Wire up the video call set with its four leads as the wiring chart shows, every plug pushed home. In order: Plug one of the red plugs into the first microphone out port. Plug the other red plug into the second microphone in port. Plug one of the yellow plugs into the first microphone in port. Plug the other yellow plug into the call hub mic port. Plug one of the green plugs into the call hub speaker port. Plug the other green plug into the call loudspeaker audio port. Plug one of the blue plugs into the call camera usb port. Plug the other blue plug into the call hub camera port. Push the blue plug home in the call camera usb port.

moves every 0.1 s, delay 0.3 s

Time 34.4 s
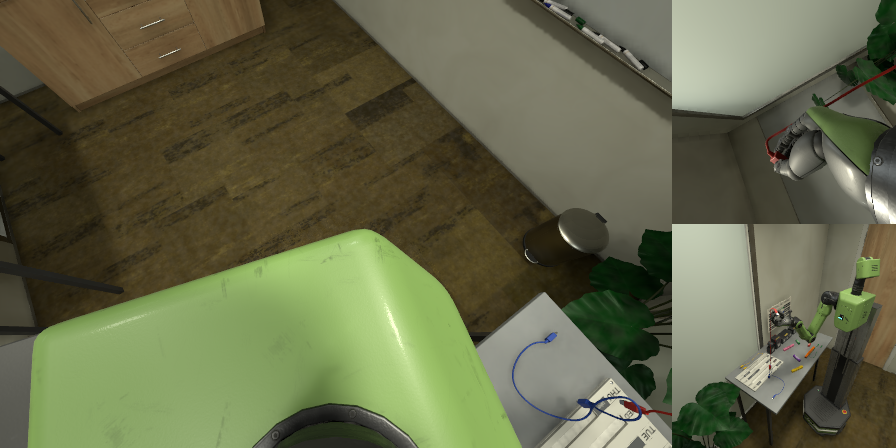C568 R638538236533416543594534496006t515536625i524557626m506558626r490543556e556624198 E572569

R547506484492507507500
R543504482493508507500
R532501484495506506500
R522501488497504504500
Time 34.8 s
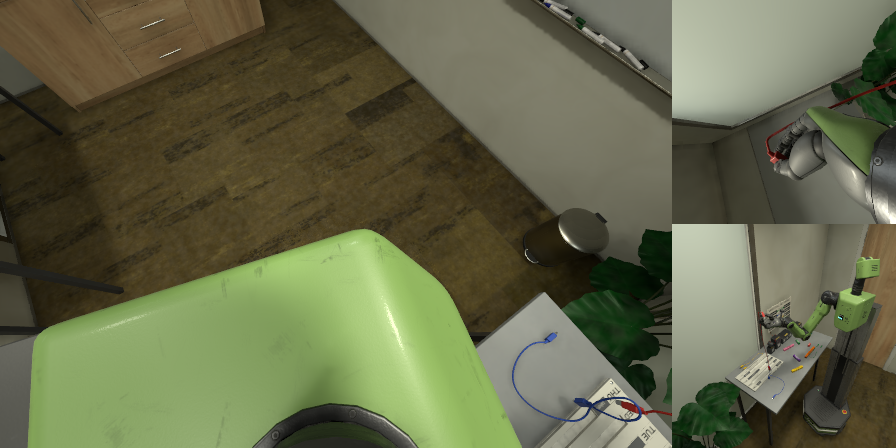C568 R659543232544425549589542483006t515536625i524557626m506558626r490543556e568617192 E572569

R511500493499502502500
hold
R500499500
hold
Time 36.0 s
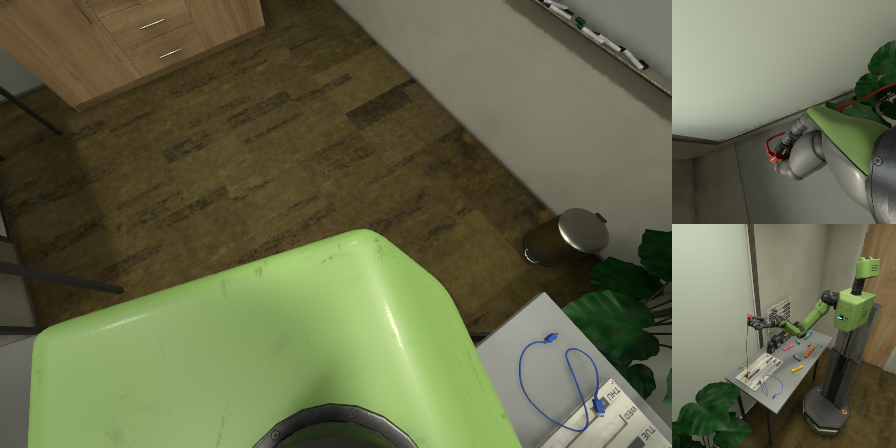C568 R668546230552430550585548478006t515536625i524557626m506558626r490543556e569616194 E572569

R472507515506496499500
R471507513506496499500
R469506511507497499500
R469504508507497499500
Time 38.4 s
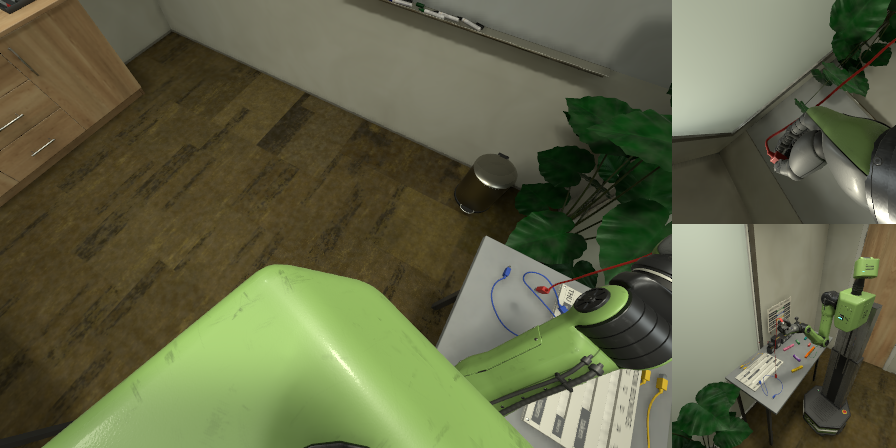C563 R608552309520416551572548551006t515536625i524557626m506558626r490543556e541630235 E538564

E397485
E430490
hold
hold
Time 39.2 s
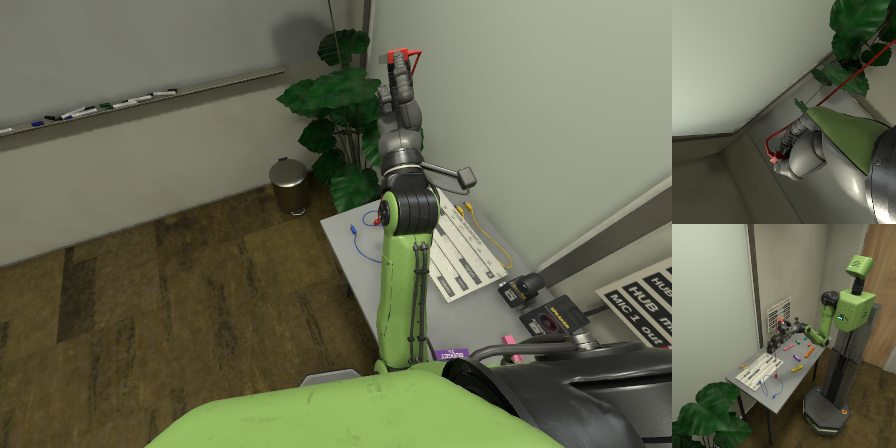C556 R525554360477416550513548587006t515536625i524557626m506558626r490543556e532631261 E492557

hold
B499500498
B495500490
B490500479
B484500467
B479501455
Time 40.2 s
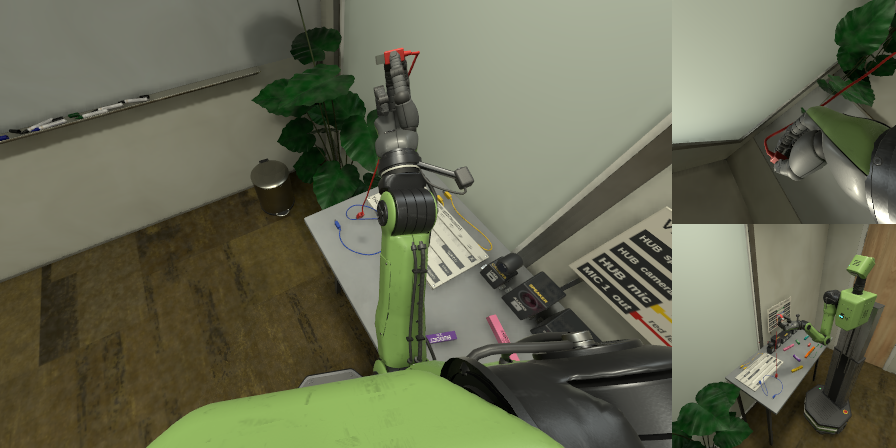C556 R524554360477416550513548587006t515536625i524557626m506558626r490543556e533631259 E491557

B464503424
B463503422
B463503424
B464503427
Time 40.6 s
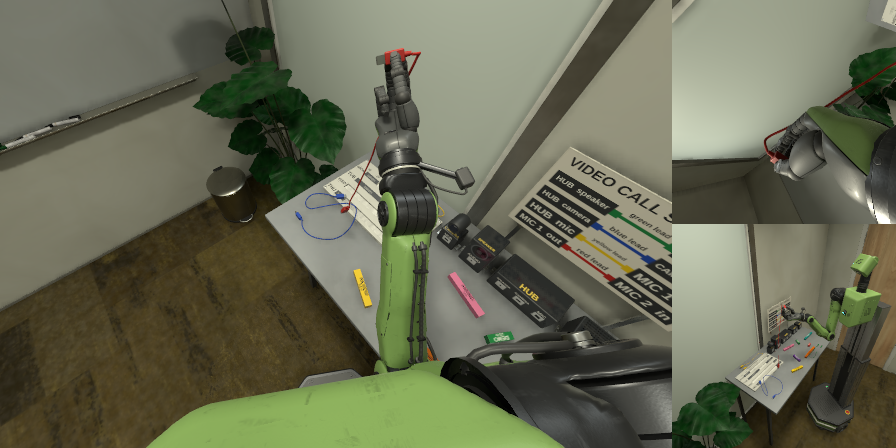C556 R524554360476416550513548587006t515536625i524557626m506558626r490543556e533631258 E491557

B466502430
B469502437
B473502444
B477502452
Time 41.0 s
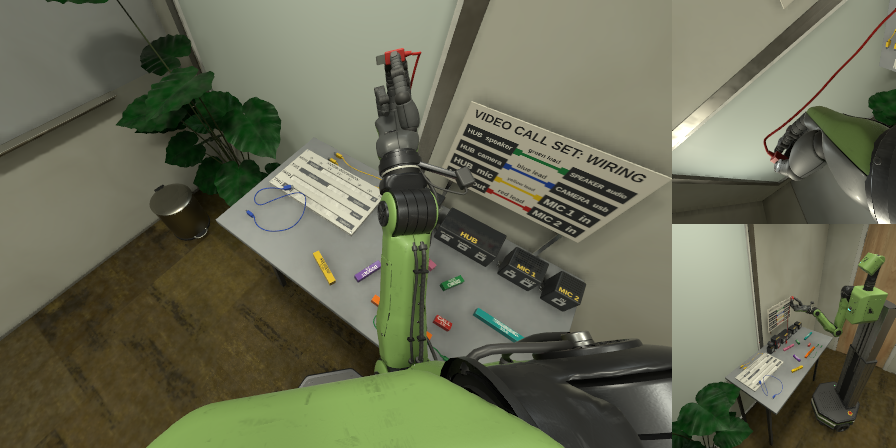C556 R524554360476416550513548587006t515536625i524557626m506558626r490543556e533631259 E491557

B482501464
B488501475
B494501486
R498501503
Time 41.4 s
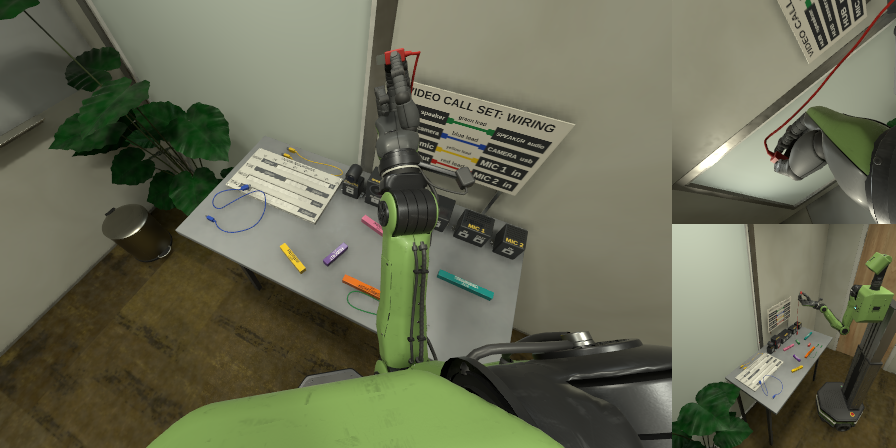C556 R524554360476416549513548587006t515536625i524557626m506558626r490543556e532631260 E491557

hold
hold
hold
R500499499
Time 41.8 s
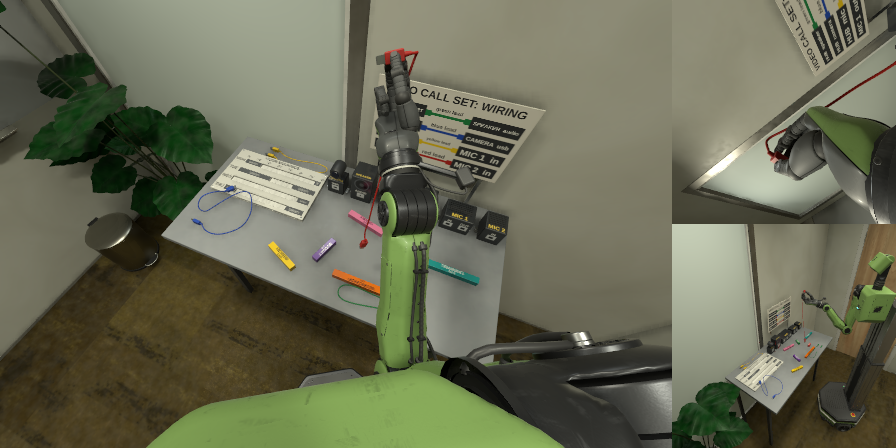C556 R524554360476416550513548587006t515536625i524557626m506558626r490543556e532631261 E491557

hold
hold
hold
B500500500
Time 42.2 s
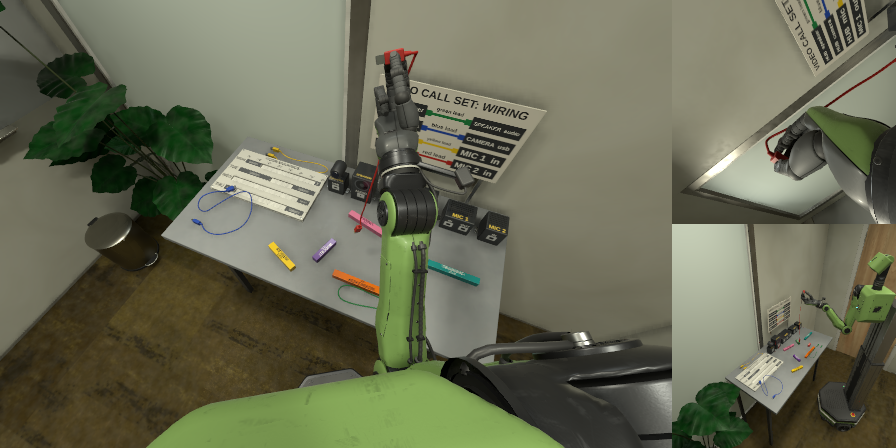C556 R524554360477416550513548587006t515536625i524557626m506558626r490543556e532631261 E491557

hold
hold
hold
hold
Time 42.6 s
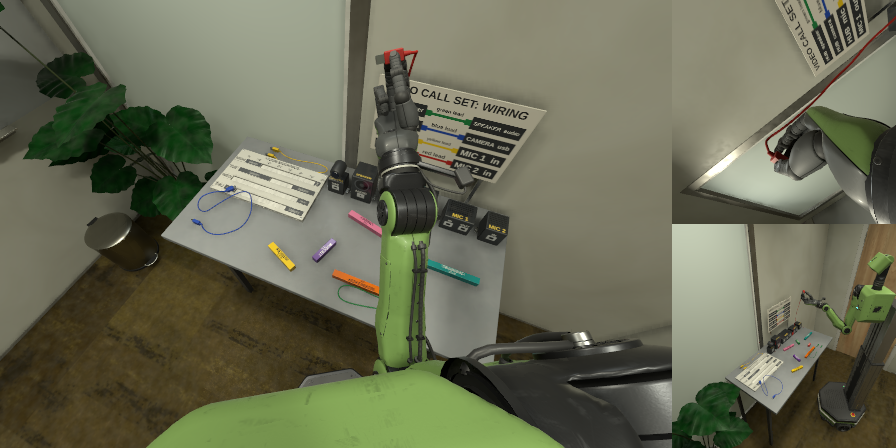C556 R524554360476416550513548587006t515536625i524557626m506558626r490543556e532631261 E491557

hold
hold
hold
hold
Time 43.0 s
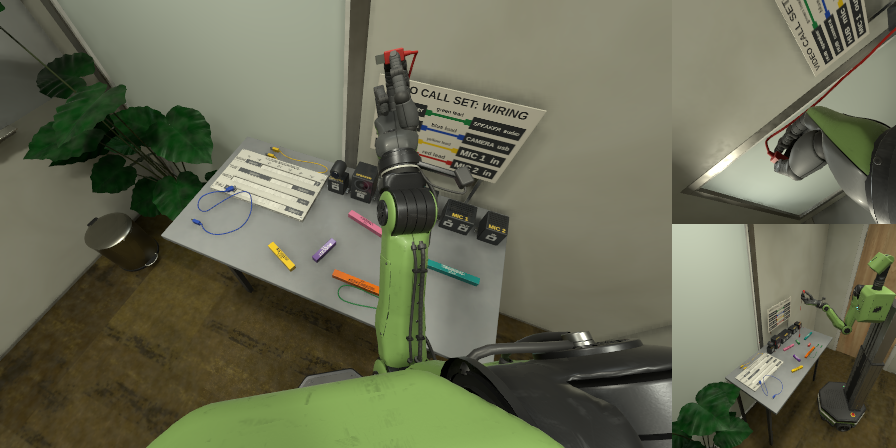C556 R524554360476416550513548587006t515536625i524557626m506558626r490543556e532631261 E491557

R503509500497501493500
R505519499495502486500
R506527498492502485500
R505533497489501487500
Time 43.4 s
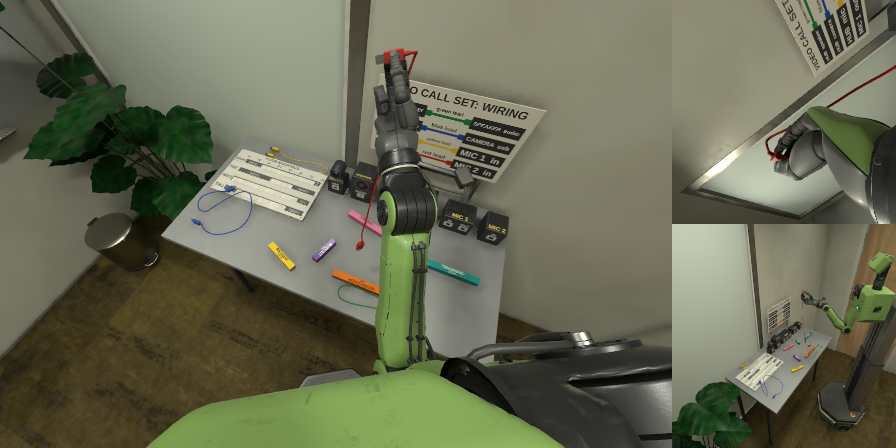C556 R524554360476417550513548587006t515536625i524557626m506558626r490543556e534631261 E491557

R501539496486501491500
R498543496484500494500
R499543495483500497500
R503543493482500499500
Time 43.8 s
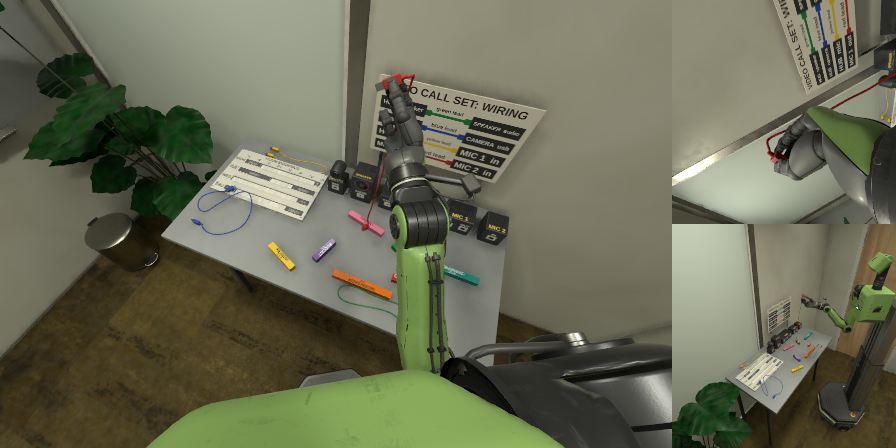C556 R526568360461431561526556579006t515536625i524557626m506558626r490543556e543633253 E491557

R509542491482500498500
R514540490482500496500
R517537491483501495500
R518534492484501493500
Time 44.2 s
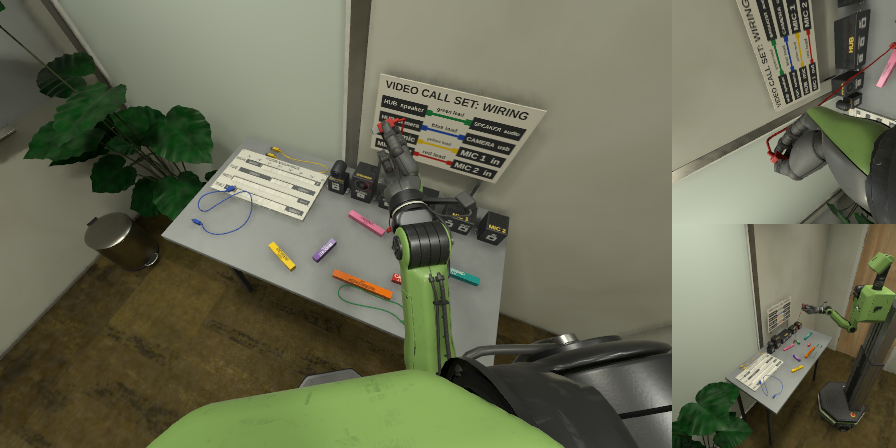C556 R527588358458452577529573562006t515536625i524557626m506558626r490543556e549633244 E491557

R518530493484502492500
R518528494484503493500
R518525494484504493500
R517524494483504493500
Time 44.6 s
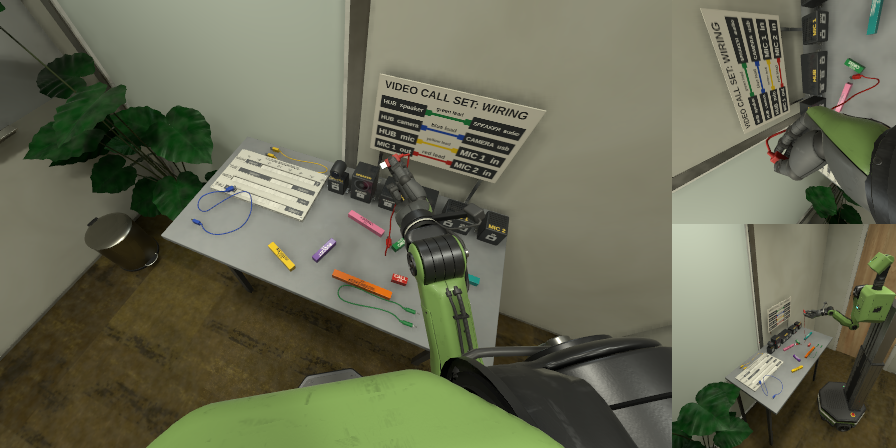C556 R534605354455476586537583542006t515536625i524557626m506558626r490543556e562631241 E491557

R516521494483505494500
R516520493484505494500
R516519492484505494500
R515517492484506495500
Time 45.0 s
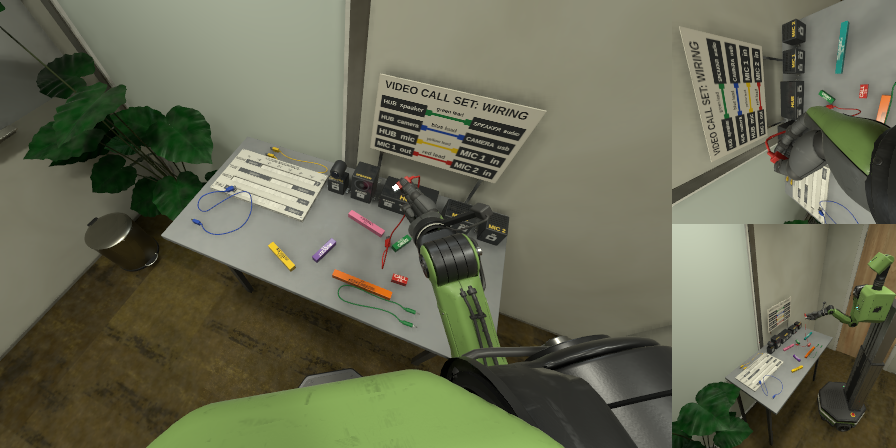C556 R542617352460503591548586519006t515536625i524557626m506558626r490543556e568630244 E491557

R512512493487505496500
R508508495490504497500
R504504497
hold
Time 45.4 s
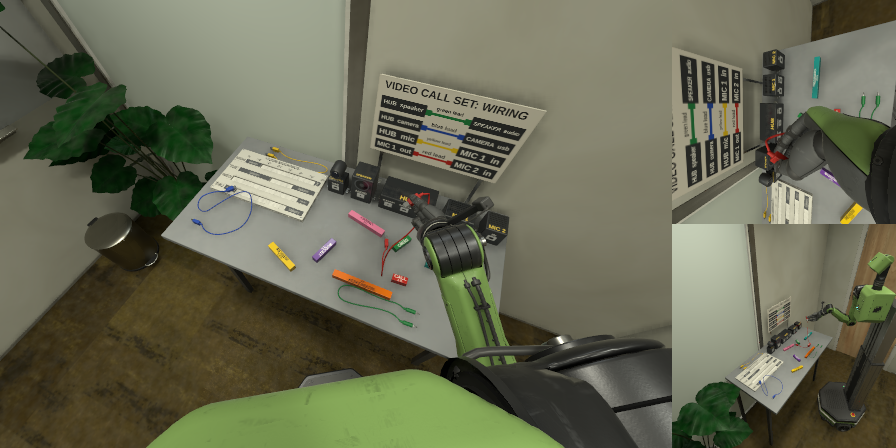C556 R549625348468527591555583495006t515536625i524557626m506558626r490543556e570629248 E491557

hold
hold
hold
hold
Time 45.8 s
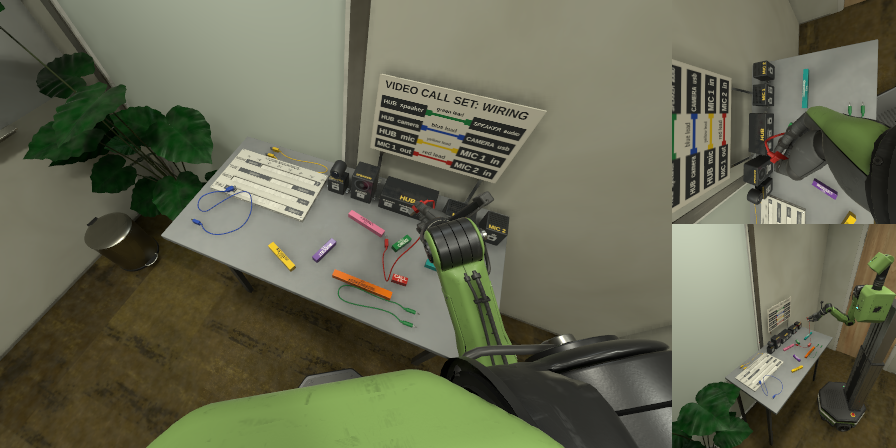C556 R551627347471533590556582488006t515536625i524557626m506558626r490543556e570629249 E491557

hold
hold
R495495504506497501500
R490490507512495503500
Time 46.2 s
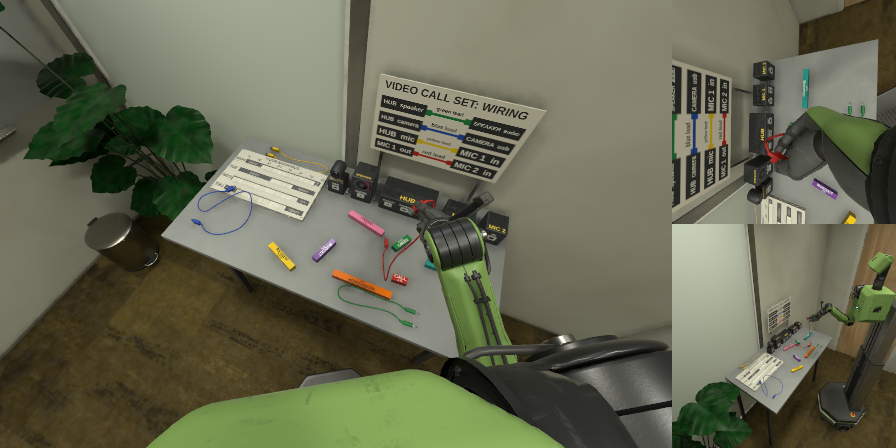C556 R551627347471533590556582488006t515536625i524557626m506558626r490543556e570629249 E491557

R487487506515494504500
R486485505515494504500
R486484505515494505500
R485483504516494505500
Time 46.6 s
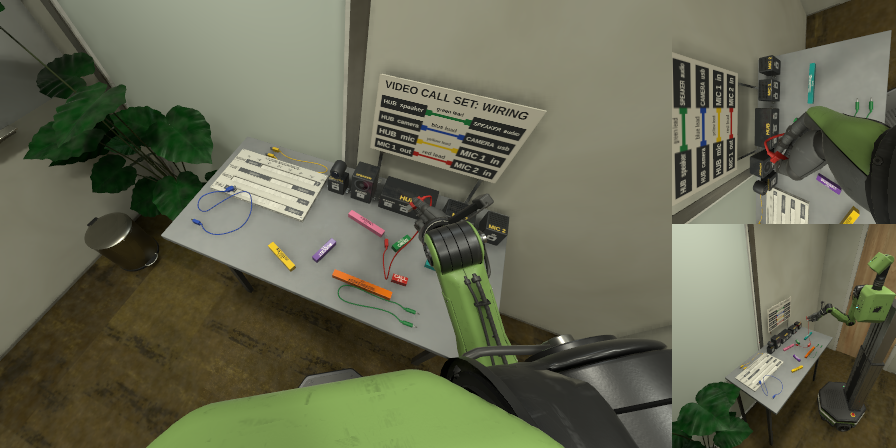C556 R548624349466522591554584500006t515536625i524557626m506558626r490543556e570629245 E491557

R485482503516495506500
R485480502515495506500
R484478502515496506500
R483477502515497507500
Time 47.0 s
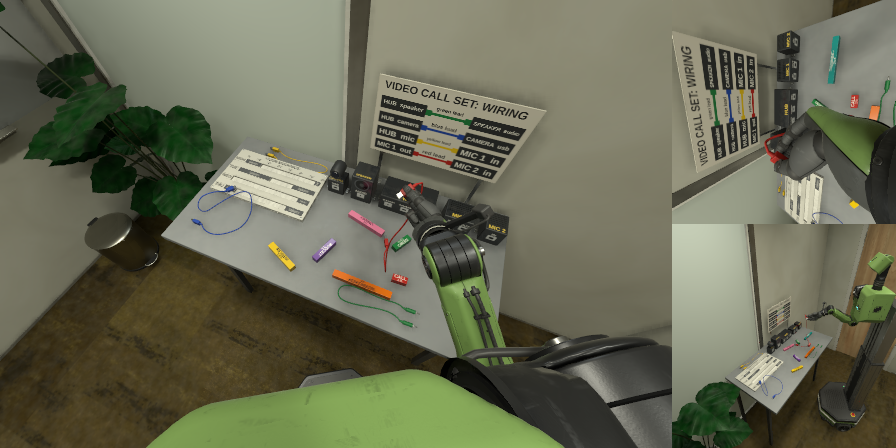C556 R542617351458501591548585521006t515536625i524557626m506558626r490543556e570629241 E491557

R483474503515498507500
R483471504516498506500
R484466506517499504500
R486463508516500502500
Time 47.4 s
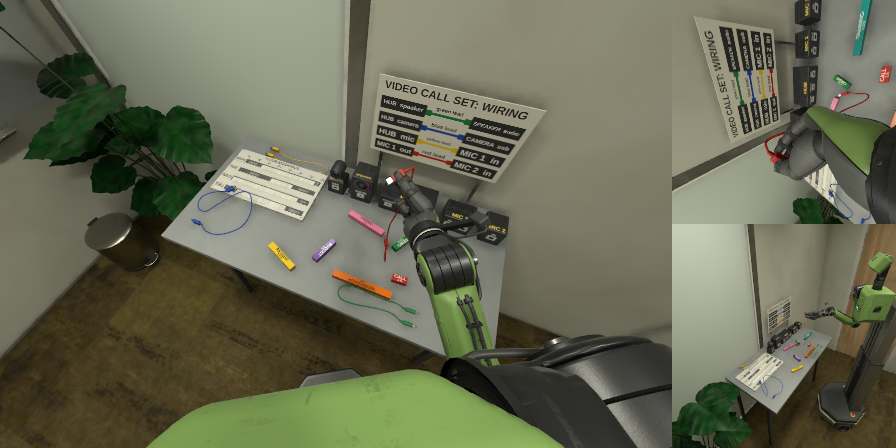C556 R534605352454474585536581545006t515536625i524557626m506558626r490543556e561631237 E491557

R489470506512501503500
R492479503508501504500
R494487500505501504500
R496491499503501504500
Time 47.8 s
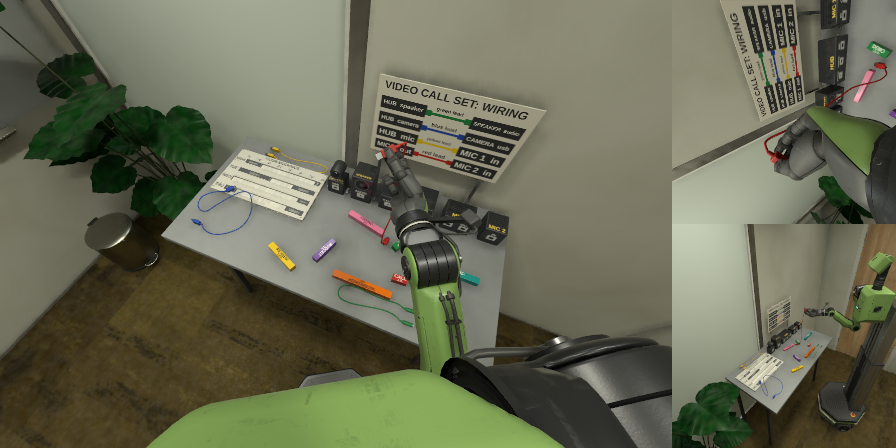C556 R527589354455452576532571563006t515536625i524557626m506558626r490543556e548633241 E491557

R497495499502501504500
R500499500501500502500
R509512500495498497500
R520525500490497493500
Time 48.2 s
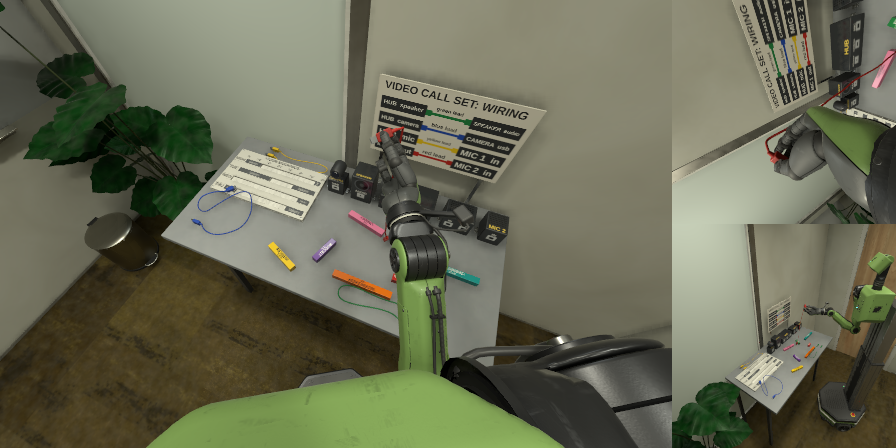C556 R525584354460445573529568567006t515536625i524557626m506558626r490543556e541633241 E491557

R525531499487498493500
R525533498485500494500
R520531497484502495500
R516528497484503494500
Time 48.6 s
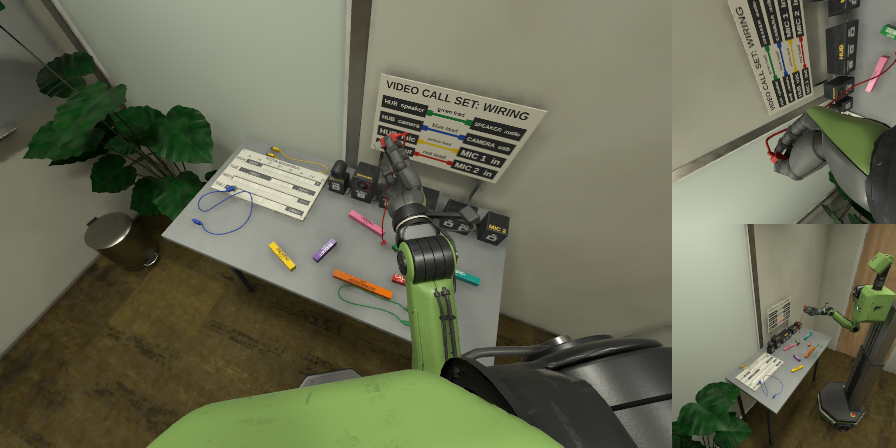C556 R530591355455453576530572562006t515536625i524557626m506558626r490543556e559632240 E491557

R515525498485504493500
R516523498485505493500
R515521498485505494500
R514519497486505494500
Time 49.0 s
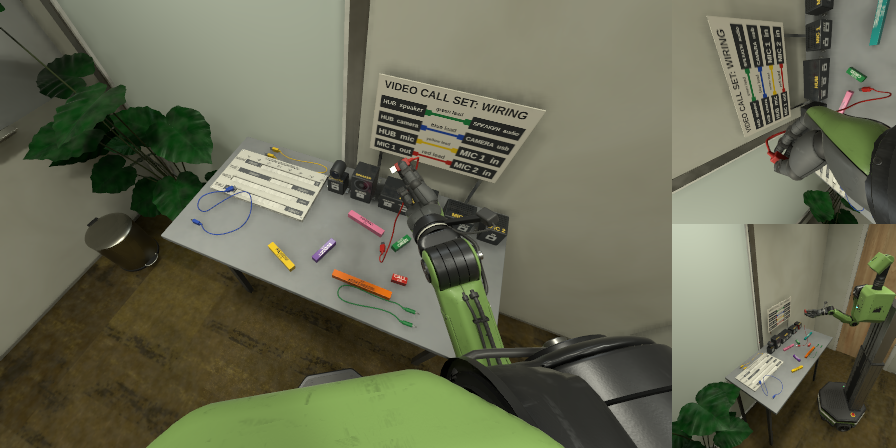C556 R539605354454477586539582543006t515536625i524557626m506558626r490543556e573628240 E491557

R512518496486505494500
R511517495485505494500
R510515495485505494500
R510514494485505495500
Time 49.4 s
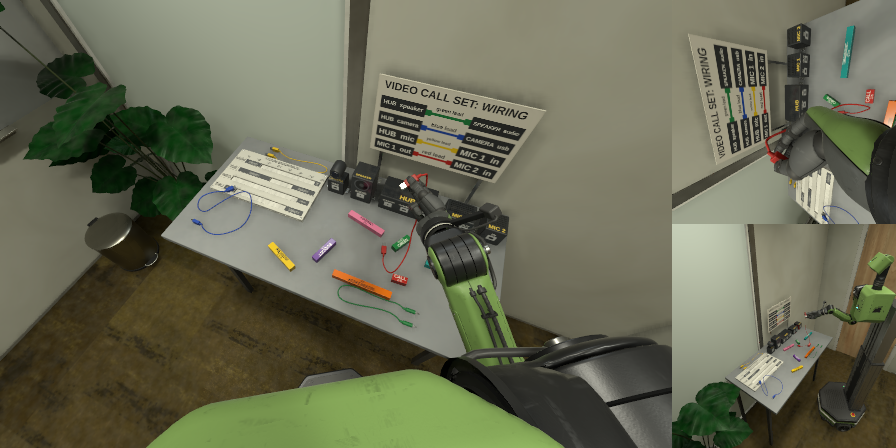C556 R545615353460500592549584522006t515536625i524557626m506558626r490543556e575628243 E491557

R509512495487504496500
R506508496490503497500
R503503497
hold
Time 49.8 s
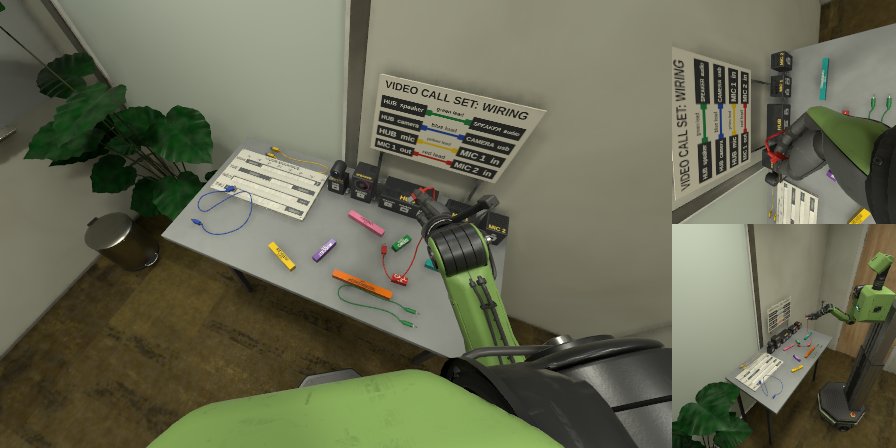C556 R550623350467523592557582499006t515536625i524557626m506558626r490543556e573628248 E491557

hold
R500500500
R500501500499500500500
R497508498496502502500
